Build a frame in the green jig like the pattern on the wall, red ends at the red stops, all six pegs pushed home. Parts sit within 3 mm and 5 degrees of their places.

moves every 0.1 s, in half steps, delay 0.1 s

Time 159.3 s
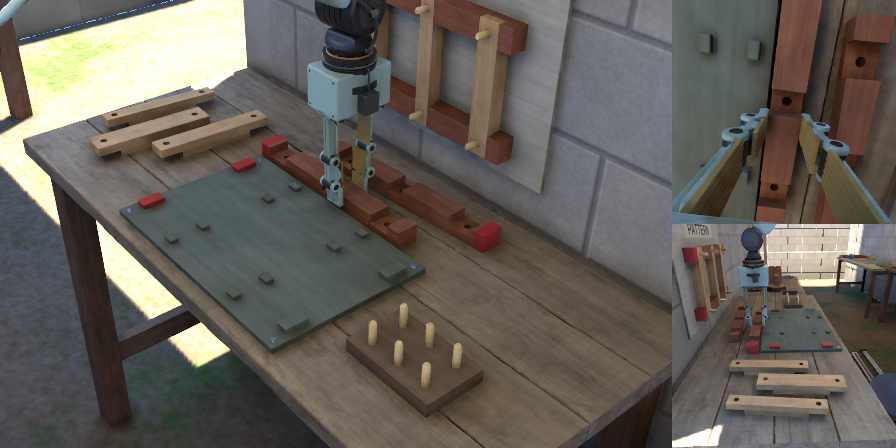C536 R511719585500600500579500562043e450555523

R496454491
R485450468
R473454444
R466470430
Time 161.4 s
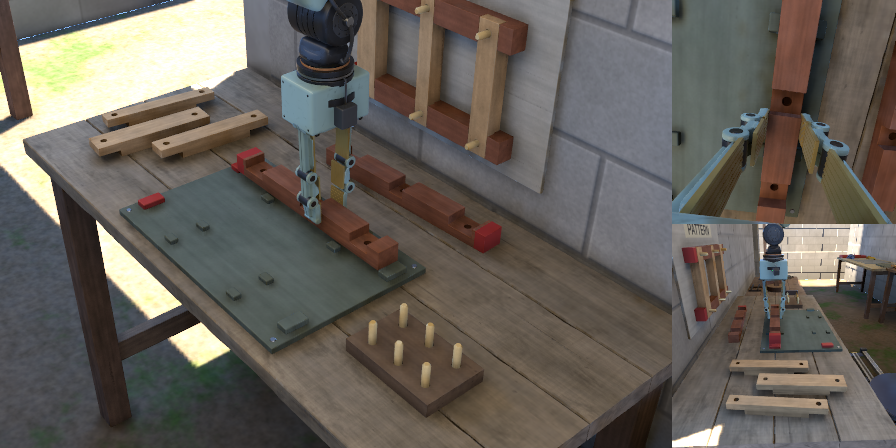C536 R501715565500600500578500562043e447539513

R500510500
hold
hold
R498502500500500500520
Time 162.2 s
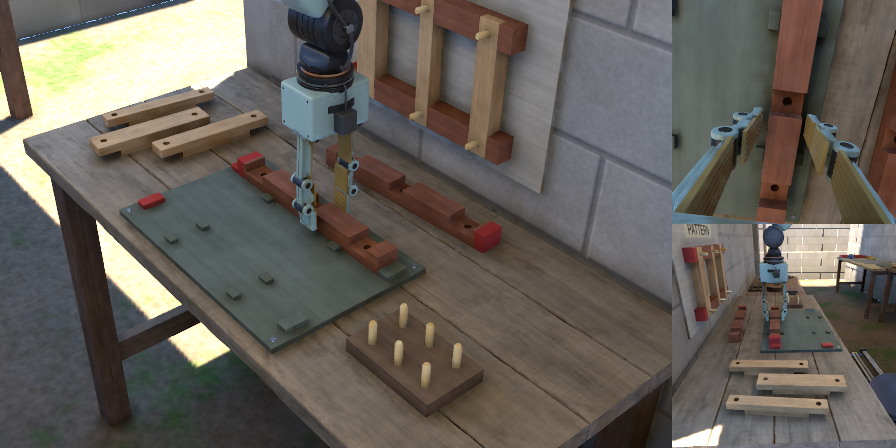C536 R501717565500600500578500562063e448541513

R500474500
R507460504500500498500
R518452509
R548454524505496495500
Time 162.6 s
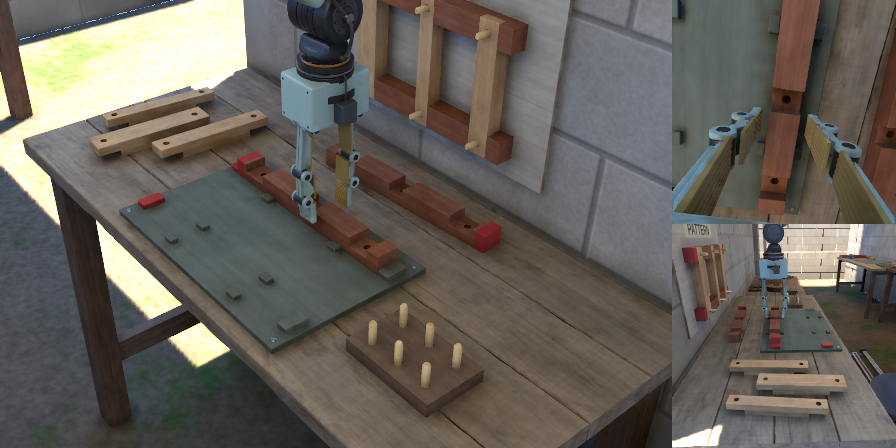C536 R502711565501600501578499562063e445536511

R579466538509494490500
R596484546509494488500
R603494550509494488500
R603502550509496490500
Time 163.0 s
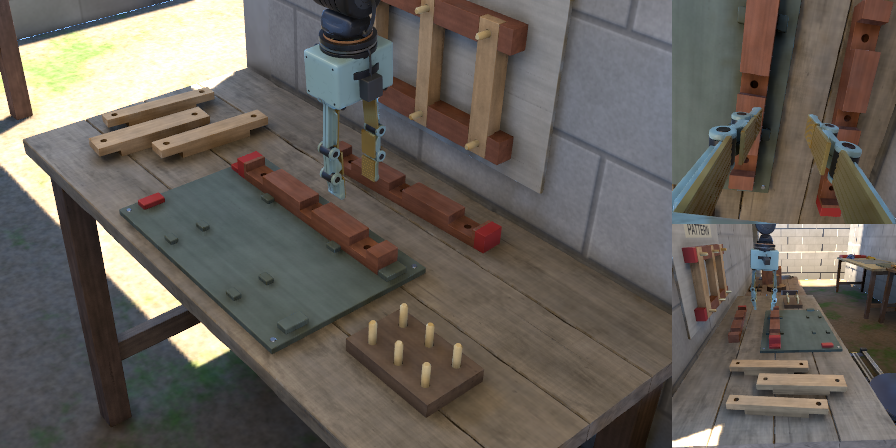C536 R515704572506600505576493565063e448538510

R599506549
R582516543
R562528532503500495500
R537530517
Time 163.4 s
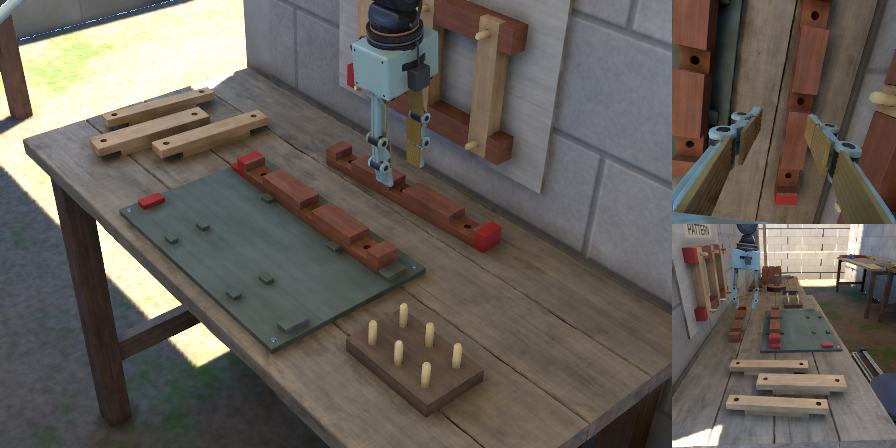C536 R536706583508599507574489566063e458554514

R517526508
R505514503
R502506500
hold
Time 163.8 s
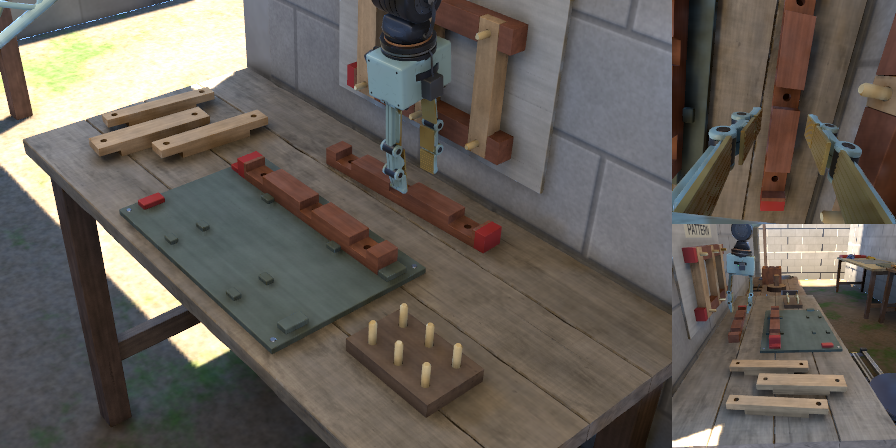C536 R540710584510599509574487566063e459557515

hold
R502512500
R501524502
R503540503
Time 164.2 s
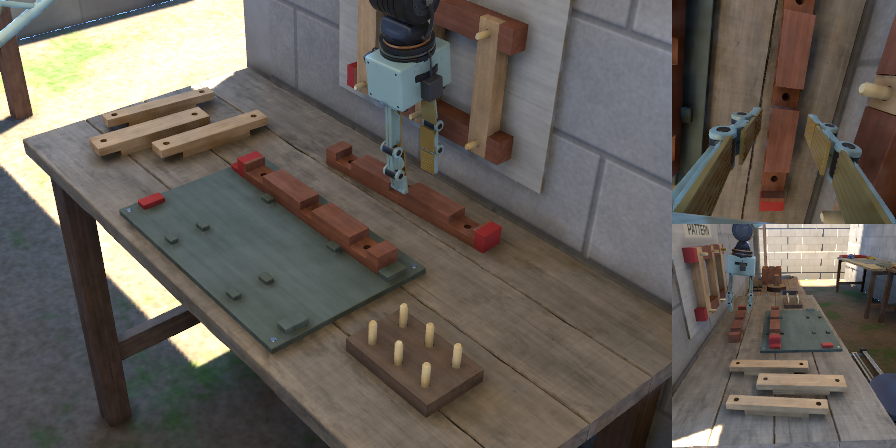C536 R540712584510599509574486566063e460558515

R503546503500500502500
R502538500494500509500
R497526497488500514500
R495512497486500513500
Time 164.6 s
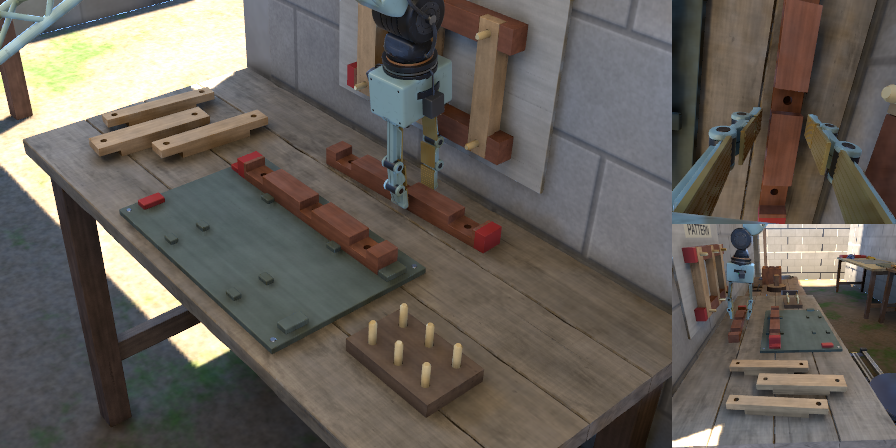C536 R541719585508599507574490566063e462565517

R493504494489500510500
hold
R499500498500500502500
hold
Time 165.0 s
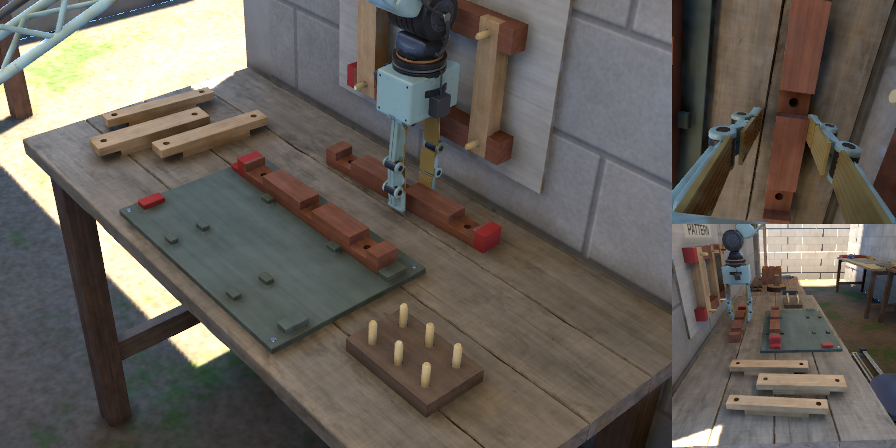C536 R540721584500600500575500566064e464572519

hold
R500500500500500500460
R500500500500500500460
R500500500500500500460
